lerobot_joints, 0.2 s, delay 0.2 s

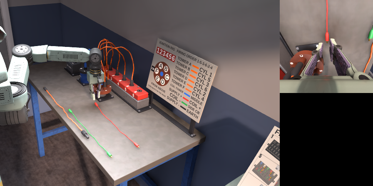R joints -76 106 90 100 74 88 69, 689 214 60, 0 1 -100, -100 5 0, 20. Torso joints 611. Base. Camera 126 -1114 909, 47 73 -50, 86 -51 7
{"j1.pos": -75.7, "j2.pos": 106.3, "j3.pos": 89.5, "j4.pos": 99.9, "j5.pos": 74.5, "j6.pos": 87.7, "j7.pos": 68.9, "grip.pos": 16, "t1.pos": 611.0, "forward.pos": 0.0, "left.pos": 0.0, "turn_left.pos": 0.0}

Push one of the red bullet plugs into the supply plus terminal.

{"j1.pos": -75.8, "j2.pos": 106.0, "j3.pos": 89.8, "j4.pos": 100.0, "j5.pos": 74.6, "j6.pos": 87.3, "j7.pos": 68.9, "grip.pos": 16, "t1.pos": 611.0, "forward.pos": 0.0, "left.pos": -0.1, "turn_left.pos": 0.0}
